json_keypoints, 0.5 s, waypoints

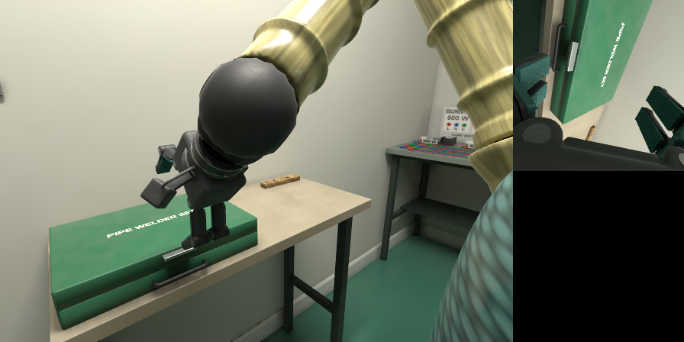R 529 -19 980, 75 -19 -64, 62 -17 77, 112. Base. Camera 202 214 1142, 59 -76 -28, -79 -61 -2
{"arm": {"points": [439.8, 3.6, 1056.8, 488.5, -8.4, 929.4, 569.9, -30.4, 1030.9]}, "base": [0.0, 0.0, 0.000]}

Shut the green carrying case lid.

{"done": true}
